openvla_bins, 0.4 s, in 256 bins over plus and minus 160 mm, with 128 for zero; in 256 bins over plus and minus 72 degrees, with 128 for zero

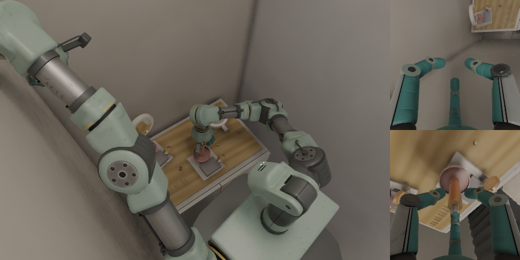R 31 66 1262, 2 52 85, 65 64 -41, 38, tips 0 -27 147, 24 14 146, -23 13 146. L -314 -129 660, -12 9 99, 84 54 5, 40, tips 0 28 147, 24 -14 146, -24 -14 147. Base. Camera 1265, -2 -52 -86

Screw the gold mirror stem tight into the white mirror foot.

128 129 128 126 80 50 65 128 130 128 127 127 128 129 127 128 128 128 128 128 128 128 72 128 128 128 128 128 128 128 128 128 128 128 128
